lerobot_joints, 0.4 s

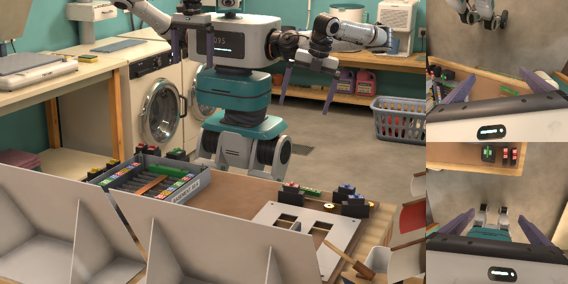R joints 125 17 -83 104 -53 97 -88, 304 -15 312, 0 0 -100, 0 -100 0, 128. L joints 44 101 -25 115 -64 96 -134, 322 410 225, 7 -21 -98, -39 89 -22, 128. Torso joints 345. Base. Camera 2000 1097 749, -80 -49 -34, -52 86 -1
{"right_j1.pos": 124.7, "right_j2.pos": 17.0, "right_j3.pos": -83.3, "right_j4.pos": 104.5, "right_j5.pos": -53.3, "right_j6.pos": 96.7, "right_j7.pos": -88.3, "right_grip.pos": 100, "left_j1.pos": 44.5, "left_j2.pos": 101.0, "left_j3.pos": -25.4, "left_j4.pos": 114.8, "left_j5.pos": -64.2, "left_j6.pos": 96.2, "left_j7.pos": -134.3, "left_grip.pos": 100, "t1.pos": 345.0, "forward.pos": 0.0, "left.pos": 0.0, "turn_left.pos": 0.0}

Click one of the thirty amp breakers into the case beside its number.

{"right_j1.pos": 124.7, "right_j2.pos": 17.0, "right_j3.pos": -83.3, "right_j4.pos": 104.4, "right_j5.pos": -53.3, "right_j6.pos": 96.7, "right_j7.pos": -88.3, "right_grip.pos": 100, "left_j1.pos": 54.6, "left_j2.pos": 89.0, "left_j3.pos": -37.4, "left_j4.pos": 116.2, "left_j5.pos": -72.3, "left_j6.pos": 99.0, "left_j7.pos": -131.7, "left_grip.pos": 100, "t1.pos": 344.8, "forward.pos": 0.0, "left.pos": 0.0, "turn_left.pos": 0.0}
